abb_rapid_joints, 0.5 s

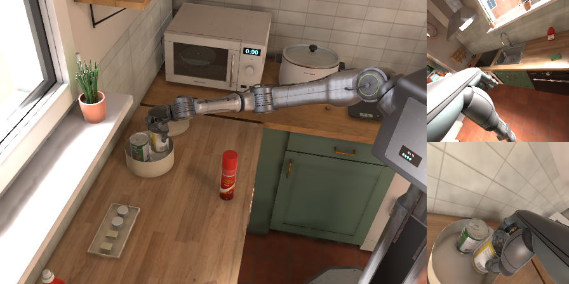R joints 20 55 75 8 -86 73, 582 -821 140, 2 -17 -98, 14 -98 17, 66, tips 18 12 148, 25 95 149, 5 98 149, -15 91 145, -33 92 130. L joints 23 135 124 119 -55 37, 442 403 599, 0 0 -100, -100 0 0, 114, tips 18 13 147, 25 -124 148, 5 -124 149, -15 -125 145, -33 -123 122. Torso joints 904. Camera 1154 352 1203, -45 -62 -65, -83 56 4
T_ROB_R: MoveAbsJ [19.8,55.4,74.6,8.0,-86.1,72.7], vmax, fine, tool0;
T_ROB_R: g_MoveTo 66.3;
T_ROB_R: Set_thumb [18.0,12.1,148.4];
T_ROB_R: Set_index [25.4,94.6,149.4];
T_ROB_R: Set_middle [4.6,97.6,149.1];
T_ROB_R: Set_ring [-14.9,91.3,144.8];
T_ROB_R: Set_little [-32.8,92.2,129.9];
T_ROB_L: MoveAbsJ [22.9,135.4,123.9,119.0,-54.8,37.2], vmax, fine, tool0;
T_ROB_L: g_MoveTo 114.2;
T_ROB_L: Set_thumb [17.9,12.6,147.0];
T_ROB_L: Set_index [25.1,-124.1,148.4];
T_ROB_L: Set_middle [4.8,-124.5,149.1];
T_ROB_L: Set_ring [-14.9,-125.1,144.7];
T_ROB_L: Set_little [-33.4,-122.9,122.4];
Set_torso [904.1];

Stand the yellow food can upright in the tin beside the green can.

T_ROB_R: MoveAbsJ [19.0,51.9,70.5,4.5,-81.2,73.6], vmax, fine, tool0;
T_ROB_R: g_MoveTo 51.6;
T_ROB_R: Set_thumb [18.2,58.2,137.4];
T_ROB_R: Set_index [24.2,68.8,144.4];
T_ROB_R: Set_middle [5.4,81.8,146.1];
T_ROB_R: Set_ring [-14.2,85.2,143.7];
T_ROB_R: Set_little [-32.7,92.1,129.9];
T_ROB_L: MoveAbsJ [23.1,135.1,124.0,118.8,-55.0,37.3], vmax, fine, tool0;
